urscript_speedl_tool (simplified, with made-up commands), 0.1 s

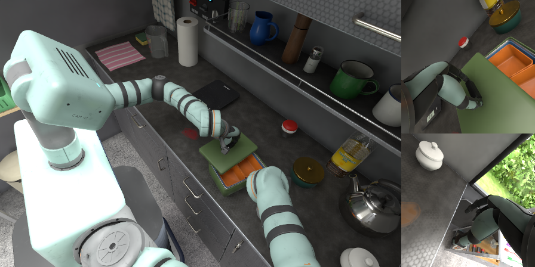R 209 644 158, -2 100 8, 43 8 -90, 38, tips 11 3 105, 18 71 106, 5 37 63. L 120 664 480, -1 100 0, -79 0 -62, 27, tips 13 -11 105, 13 -63 105, 5 -38 53. Camera 768, 2 78 63, 100 -2 0

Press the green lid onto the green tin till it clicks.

right: speedl(in_tool([0.000, 0.000, 0.000, 0.00, 0.00, 0.00]), a=5)
right: rq_move(137)
right: set_thumb([0.000, 0.000, 0.000])
right: set_index([0.000, 0.000, 0.000])
right: set_middle([0.000, 0.000, 0.000])
left: speedl(in_tool([0.215, 0.026, 0.014, 0.00, 0.01, 0.59]), a=5)
left: rq_move(218)
left: set_thumb([0.000, 0.000, 0.000])
left: set_index([0.000, 0.000, 0.000])
left: set_middle([0.000, 0.000, 0.000])
